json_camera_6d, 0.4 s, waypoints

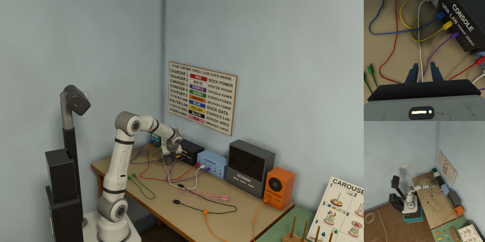R -73 237 1853, -14 68 72, 97 -7 25, 32. Base. Camera 970, 3 -93 -36
{"arm": {"position": [-0.073, 0.237, 1.853], "rotation": [-0.218, -0.732, 0.646, 0.966, -0.066, 0.250], "gripper": 0.032}, "base": [0.000, 0.000, 0.000]}

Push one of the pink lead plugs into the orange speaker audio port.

{"arm": {"position": [-0.002, 0.301, 1.721], "rotation": [-0.574, -0.669, 0.473, 0.759, -0.216, 0.615], "gripper": 0.032}, "base": [0.000, 0.000, 0.000]}
